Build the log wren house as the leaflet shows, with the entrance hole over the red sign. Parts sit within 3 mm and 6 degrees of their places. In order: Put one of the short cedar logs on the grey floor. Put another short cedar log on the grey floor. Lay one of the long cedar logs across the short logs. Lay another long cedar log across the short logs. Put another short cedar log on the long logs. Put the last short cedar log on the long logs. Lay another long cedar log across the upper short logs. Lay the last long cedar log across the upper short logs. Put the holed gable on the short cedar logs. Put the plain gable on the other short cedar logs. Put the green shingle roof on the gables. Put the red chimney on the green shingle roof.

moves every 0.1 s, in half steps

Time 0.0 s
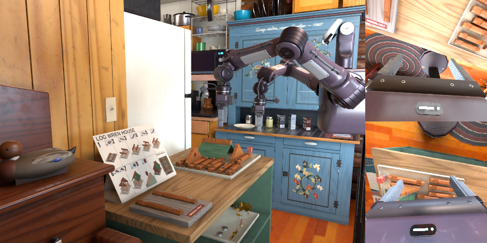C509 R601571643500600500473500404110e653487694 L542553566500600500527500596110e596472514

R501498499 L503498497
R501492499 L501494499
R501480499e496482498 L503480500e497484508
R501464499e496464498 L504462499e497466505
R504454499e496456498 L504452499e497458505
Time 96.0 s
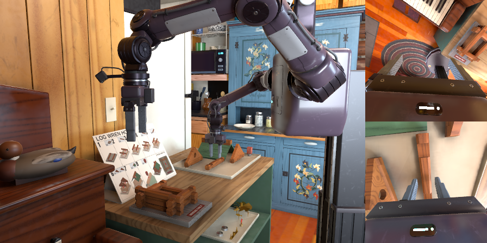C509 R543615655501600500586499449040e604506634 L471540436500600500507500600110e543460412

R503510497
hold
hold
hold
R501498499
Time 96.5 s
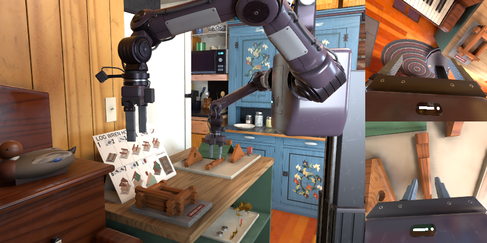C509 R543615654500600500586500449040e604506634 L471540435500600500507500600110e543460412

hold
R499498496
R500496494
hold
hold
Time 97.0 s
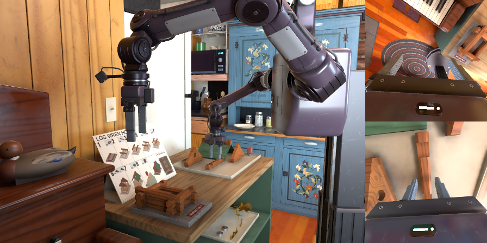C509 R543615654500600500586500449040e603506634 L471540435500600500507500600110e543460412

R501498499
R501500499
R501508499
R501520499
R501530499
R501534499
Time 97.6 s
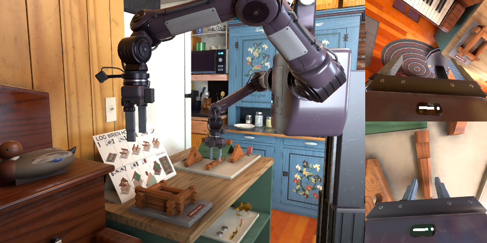C509 R543620654500600500586500449040e601506634 L471540436500600500507500600110e543460412

R501526499
R502516496
R503506497
hold
hold
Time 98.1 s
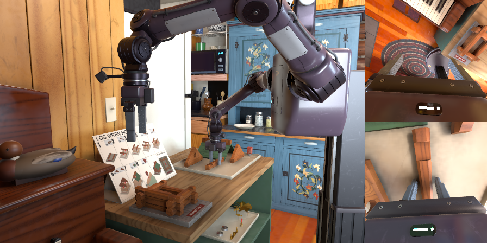C509 R543624654500600500586500449040e598507634 L471540436500600500507500600110e543460412

R501498499500500500460
hold
hold
hold
hold
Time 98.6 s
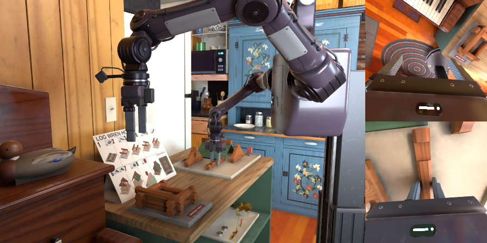C509 R543624654500600500586500449026e598507634 L471540436500600500507500600110e543460412

hold
R502494496
R502480496
R500464494
R494446478500494500500
R484434455500484500500
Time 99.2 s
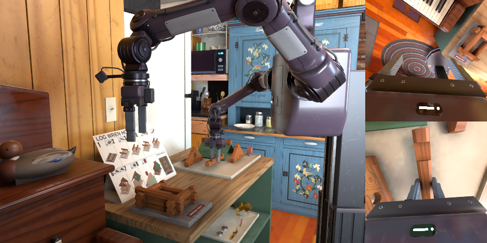C509 R542617652500600500587500451026e602506634 L471540436500600500507500600110e543460412

R473440430500474500500
R466452413500468500500
R461466404500466500500
R459474400500464500500
R460480397500464500500
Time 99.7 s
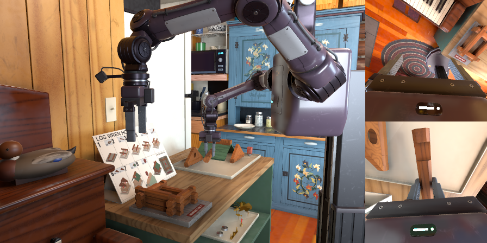C509 R532606630500600500598500479026e600505634 L471540435500600500507500600110e542460412

R458484398500464500500
R461486398499462499500
R461484398500462500500e423492488 Le495502507
R461484398500464500500
R458482398500464500500
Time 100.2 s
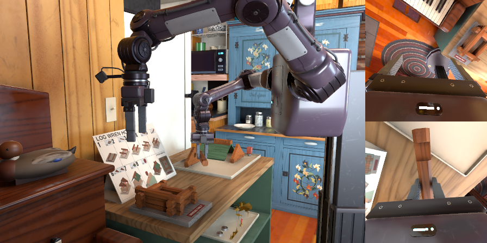C509 R520602602500600500599500514026e582504632 L471540436500600500507500600110e543460412

R460486397500462500500
R461486398500462500500
R459484400499464501500
R459484400499464501500e415492447
R459486400500464500500e413488441
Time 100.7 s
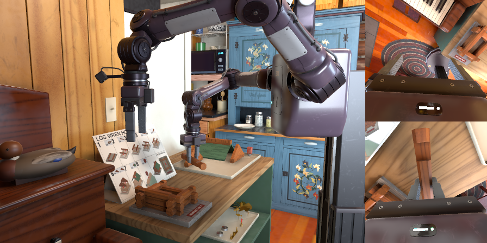C509 R509598574500600500588500548026e559503621 L471540435500600500507500600110e543461412

R459484400500464500500e416490430
R461486398500462500500e420482421
R459490400499462501500e428480419
R459494400499464501500e433486409
R462504403500464500500e440500408
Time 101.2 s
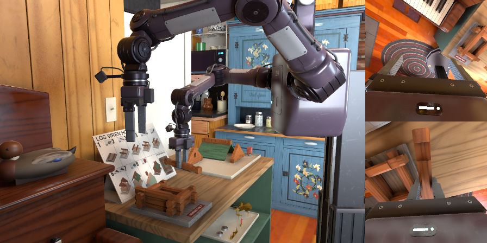C509 R497596546500600500566500575026e539499601 L471540435500600500507500600110e543460411

R466518413500468500500e450510411
R472534429499474501500
R484540458500482503500
R493532483
R500520497499498501500
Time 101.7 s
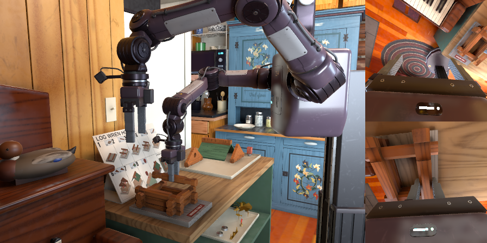C509 R490604530500600501549500587026e530503584 L471540435500600500507500600110e543460411

hold
hold
hold
hold
hold
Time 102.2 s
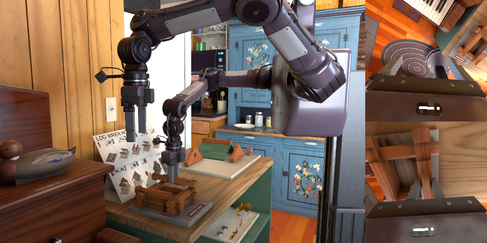C509 R490605530500600500549500587026e530503584 L471540435500600500507500600110e543460411

R503498503
R504498504
hold
hold
hold
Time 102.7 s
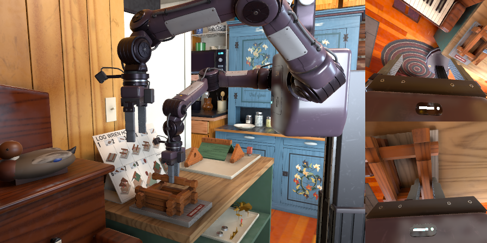C509 R490605531500600500549500587026e530503584 L471540435500600500507500600110e543460411

R503506500495500507500
R503510497492500515500
R504510499490500516500
R503504503492500512500
R501502507495500507500
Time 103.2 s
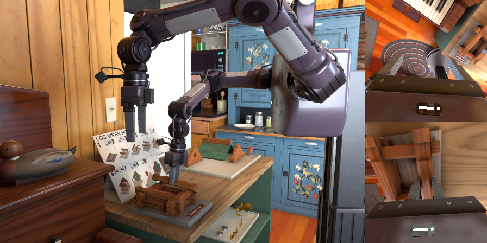C509 R490607530490599494548510587026e533505591 L471540435500600500507500600110e543460411

R499500508
R501504507503500497500
R501506501503500495500
R503506497503500495500
R505504493
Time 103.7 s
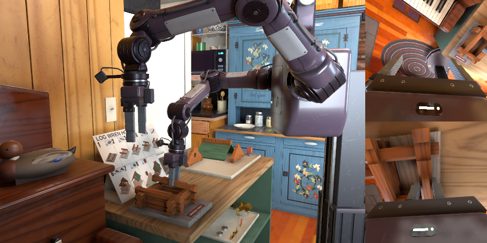C509 R490608531492600495548508587026e532505590 L471540435500600500507500600110e543460411

R506502495500500497500
R504500499
R502500506499500499500
R501500510
R499500508502500496500
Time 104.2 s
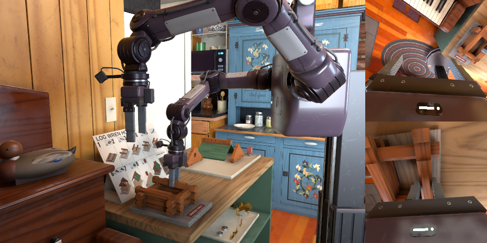C509 R490609531494600495548508587026e532506589 L471540435500600500507500600110e543460411

R501502504505500493500
R503504500506500492500
R503504497506500492500
R503502497506500495500
hold
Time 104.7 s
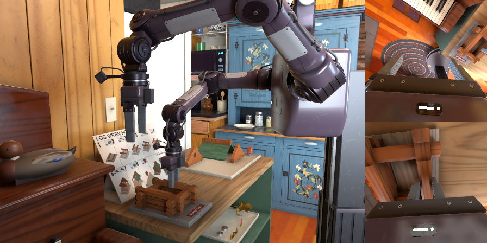C509 R490610531500600500549499587026e530506583 L471540435500600500507500600110e543460411

hold
hold
R503500500499500501514
hold
R503500500500500500500
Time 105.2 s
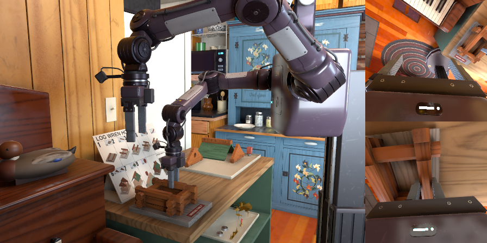C509 R490610531500600500549500587026e530507583 L471540435500600500507500600110e543460411

hold
hold
hold
R503488503
R503474503
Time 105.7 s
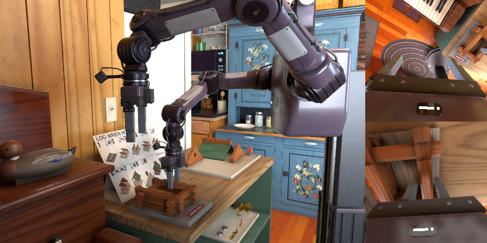C509 R490610531500600500548500587040e530506583 L471540435500600500507500600110e543460411

R504456510500504500500
R507442526500508500500
R511438552500516500488
R516448579500526500500e533470567
R520462595500532500500e541478573
